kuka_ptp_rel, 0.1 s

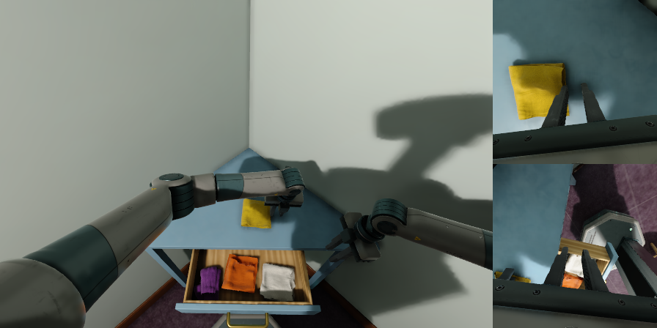R joints 27 64 -63 126 -120 68 -38, 372 -288 873, -1 24 -97, -100 -7 0, 29. L joints 55 -3 -90 73 -132 84 -102, 548 -124 824, 13 5 -99, -2 -100 -6, 28. Torso joints 874. Base. Head 0 49. Camera 134 -4 1597, 66 0 -75, 0 -100 0

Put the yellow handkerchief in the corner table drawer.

L: PTP_REL {A1 0.15, A2 -0.04, A3 0.24, A4 0.06, A5 0.48, A6 0.03, A7 -0.30}
